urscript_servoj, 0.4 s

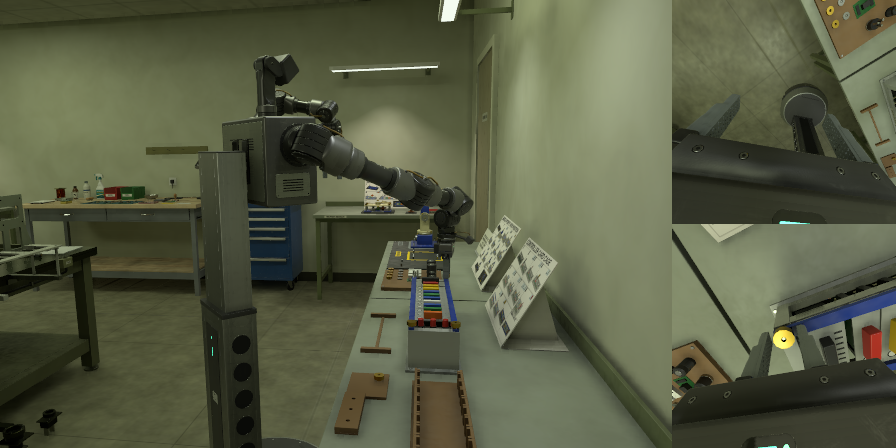R joints 63 12 -55 33 -80 -37 -32, 633 -234 138, 0 0 -100, -76 -65 0, 34. L joints 131 40 -130 101 -73 28 144, 520 362 478, 0 0 -100, 0 -100 0, 110. Torso joints 927. Base. Camera -685 -1577 605, 53 84 -15, 84 -54 -2
servoj([1.1046, 0.2120, -0.9680, 0.5692, -1.3930, -0.6402, -0.5554]) # right
rq_move(176) # right
servoj([2.2938, 0.6970, -2.2760, 1.7575, -1.2793, 0.4877, 2.5098]) # left
rq_move(0) # left
set_torso([0.927])
set_base([0.000, 0.000, 0.0000])

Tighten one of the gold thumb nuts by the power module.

servoj([1.1042, 0.2116, -0.9663, 0.5681, -1.3922, -0.6421, -0.5506]) # right
rq_move(255) # right
set_base([0.000, 0.000, 0.0003])
